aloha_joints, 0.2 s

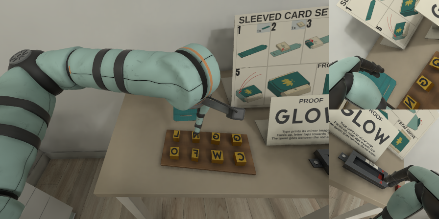R joints 18 78 16 135 98 -103 78, 449 -337 97, 0 0 -100, 100 0 0, 81, tips 13 -10 103, 18 89 104, 3 89 105. L joints 103 56 -66 124 101 -114 127, 506 75 131, 0 1 -100, -100 0 0, 81, tips 13 10 103, 18 -89 104, 3 -89 105. Torso joints 131. Base. Head 22 30. Camera 225 32 438, 63 32 -70, 36 -93 -11
[1.801, 0.978, -1.160, 2.160, 1.767, -1.989, 2.211, 1.00, 0.013, 0.010, 0.103, 0.018, -0.089, 0.104, 0.003, -0.089, 0.105, 0.312, 1.363, 0.285, 2.364, 1.714, -1.805, 1.358, 1.00, 0.013, -0.010, 0.103, 0.018, 0.089, 0.104, 0.003, 0.089, 0.105, 0.131, 0.000, 0.000, 0.000, 0.380, 0.520]

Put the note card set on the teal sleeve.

[1.800, 0.978, -1.160, 2.160, 1.766, -1.989, 2.211, 1.00, 0.013, 0.010, 0.103, 0.018, -0.089, 0.104, 0.003, -0.089, 0.105, 0.312, 1.362, 0.285, 2.364, 1.714, -1.805, 1.358, 0.89, 0.013, -0.010, 0.103, 0.015, 0.089, 0.104, 0.003, 0.049, 0.093, 0.131, 0.000, 0.000, 0.000, 0.381, 0.521]
